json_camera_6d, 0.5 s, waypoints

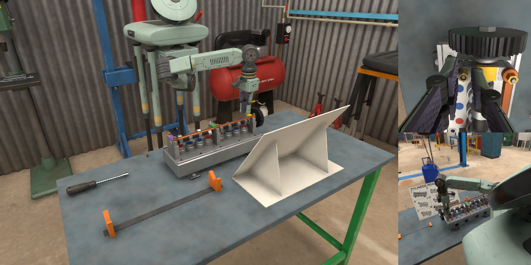R 215 -108 1210, 3 88 47, 51 39 -77, 15. Base. Camera 652, -3 -88 -47
{"arm": {"position": [0.215, -0.108, 1.210], "rotation": [0.862, -0.258, 0.436, 0.506, 0.391, -0.769], "gripper": 0.015}, "base": [0.000, 0.000, 0.000]}

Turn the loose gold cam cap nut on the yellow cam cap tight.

{"arm": {"position": [0.215, -0.110, 1.210], "rotation": [0.286, -0.454, 0.844, 0.958, 0.109, -0.266], "gripper": 0.015}, "base": [0.000, 0.000, 0.000]}
